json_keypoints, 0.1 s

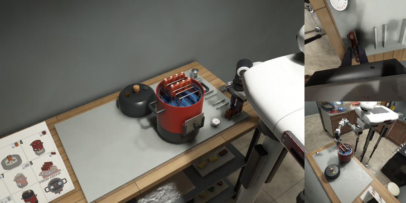R 565 -63 75, 0 0 -100, 97 23 0, 20. Base. Camera -205 546 956, 71 -18 -68, -28 -96 -3
{"arm": {"points": [565.1, -63.6, 195.3, 545.4, -67.8, 75.3, 584.4, -58.3, 75.2]}, "base": [0.0, 0.0, 0.000]}

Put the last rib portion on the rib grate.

{"arm": {"points": [564.8, -63.7, 216.2, 546.2, -67.5, 96.2, 583.5, -58.6, 96.3]}, "base": [-0.2, -0.1, 0.000]}
